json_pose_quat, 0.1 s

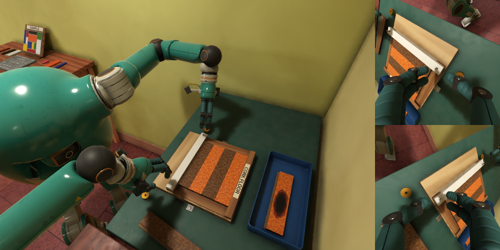R 348 246 62, -17 50 -85, -8 85 51, 34, tips 0 -26 145, 12 25 146, -12 25 146. L 216 491 61, 35 -33 -88, -76 44 -47, 34, tips 0 26 146, 12 -25 146, -12 -25 147. Base. Camera 700 172 585, -66 34 -68, 49 87 -5
{"right": {"position": [0.348, 0.246, 0.062], "rotation": [0.073, 0.062, -0.960, -0.263], "gripper": 0.034, "thumb": [0.000, -0.026, 0.145], "index": [0.012, 0.025, 0.146], "middle": [-0.012, 0.025, 0.146]}, "left": {"position": [0.216, 0.491, 0.061], "rotation": [0.073, -0.472, 0.846, -0.236], "gripper": 0.034, "thumb": [0.000, 0.026, 0.146], "index": [0.012, -0.025, 0.146], "middle": [-0.012, -0.025, 0.147]}, "base": [0.000, 0.000, 0.000]}

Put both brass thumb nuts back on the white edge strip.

{"right": {"position": [0.345, 0.232, 0.064], "rotation": [0.010, 0.281, -0.937, -0.206], "thumb": [0.000, -0.025, 0.146], "index": [0.012, 0.024, 0.146], "middle": [-0.012, 0.024, 0.146]}, "left": {"position": [0.210, 0.500, 0.063], "rotation": [0.094, -0.270, 0.944, -0.164]}}
